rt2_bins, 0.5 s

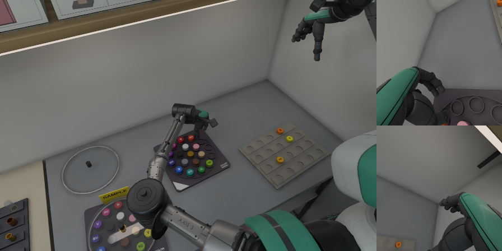R 570 -132 424, 0 0 -100, 100 0 0, 96, tips 15 -12 123, 21 106 124, 4 106 125, -13 107 122, -28 104 102. L 624 189 69, 0 1 -100, -75 66 0, 33, tips 15 -23 124, 24 -70 125, 6 -71 125, -10 -41 63, -21 -38 57. Base. Camera -14 377 821, 66 -14 -73, -24 -97 -3

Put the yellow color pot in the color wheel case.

0 128 128 128 128 128 128 0 128 128 128 128 128 128 128 128 128 128 128 128 128 128 128 102 40 136 127 128 125 165 128 128 128 128 128 128 128 128 128 128 129 130 127 128 129 128 128 128
